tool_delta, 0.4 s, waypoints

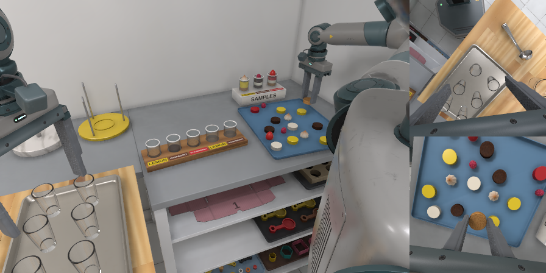R 418 523 1039, 1 100 1, -41 0 91, 41. L -270 322 318, 0 100 0, -37 0 -93, 128. Base. Camera 637, -2 56 83, 100 4 0

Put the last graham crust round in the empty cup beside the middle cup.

R664513494500501500499 L500500500500500500500 B500500500
